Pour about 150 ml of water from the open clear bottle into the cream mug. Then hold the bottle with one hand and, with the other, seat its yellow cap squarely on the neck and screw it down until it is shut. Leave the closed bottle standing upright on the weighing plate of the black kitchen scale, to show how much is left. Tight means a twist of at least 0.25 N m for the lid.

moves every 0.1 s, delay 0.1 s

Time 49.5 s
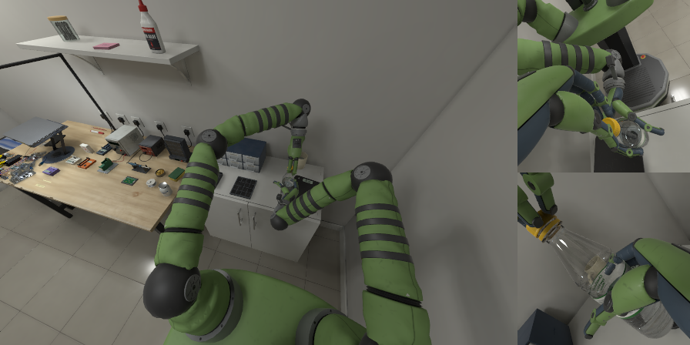C548 R532677394473524593596497529049t514500646i523564642m506564642e581596329 L538643389503600509508491599041t514485647i524431644m505428644e461591363

Li499496500m501498500
hold
hold
L500495498
L500487498e505487495
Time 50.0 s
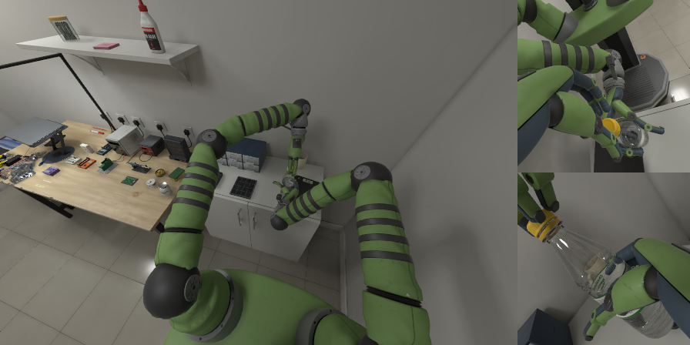C548 R532677394473524593596497529050t514499646i523565642m506564642e581596329 L538643389503600509508491599055t515494646i523424644m506423644e461591363

L496474499500499500500e504479493
L490461502500497500500
R503498500 L475459506499493500500
R508498501500501500500 L458466511498487500500
R518498503501503500500 L443477514497483500500
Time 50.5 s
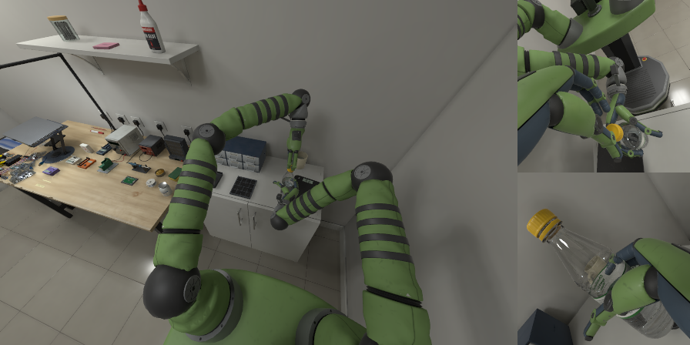C548 R532677394473524593596497529050t514499646i523565642m506564642e582595329 L533630390503600509503491600055t515494646i523424644m506423644e457581360

R528497506502504499500 L435482516496480500500
R538496508502506499500 L433484517496479500500
R544495510502506499500 L433484517496479500500
R546495510502507499500 L436484516496480501500e454495491
R546495510503507499500 L441486515496482501500
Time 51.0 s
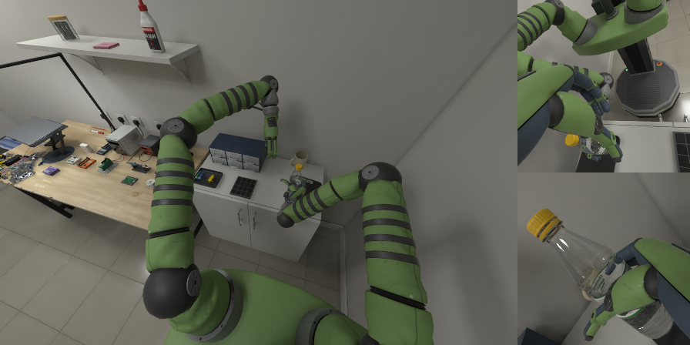C548 R546676398479522595597495522050t514499646i523565642m506564642e589594327 L506623398501600504475497597055t515494646i523424644m506423644e434576356

R540500508503507499500 L452488512497485500500
R530506506502505499500t503507502i499493499 L466492508498489500500
R519512503 L480494504499494500500
R509515501
R504516499500501500500
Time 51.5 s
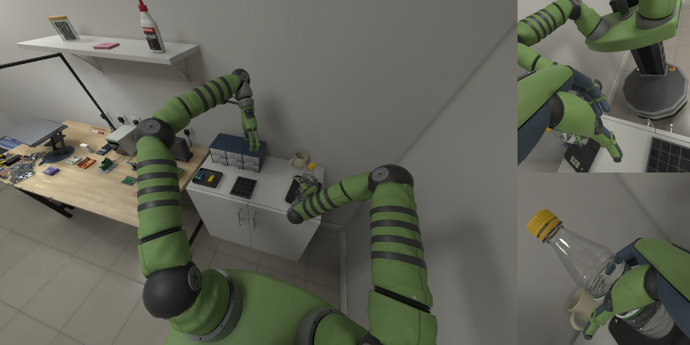C548 R561678401487519597599494515049t516501647i522565642m506564642e594597326 L490619402500600500458500591055t515494646i523424644m506423644e425575354

R501514498
R501510498
R500506499t500505501
R500503499
hold
